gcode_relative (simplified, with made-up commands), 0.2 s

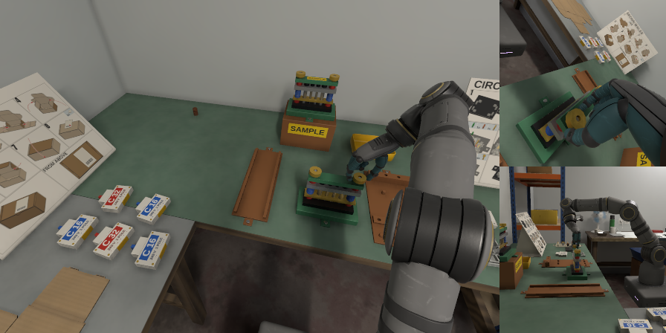R 468 13 934, 0 0 -100, -25 97 0, 20, tips 13 16 104, 13 62 105, 5 36 62. Base. Camera 20 178 1346, 71 17 -69, 23 -97 0

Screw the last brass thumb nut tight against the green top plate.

G91 G1 X-0.3 Y0.4 Z0.8 A0.0 B0.0 C-0.4 S12.7
M100 (thumb) -0.1 4.9 0.0
M100 (index) 0.0 -4.7 0.0
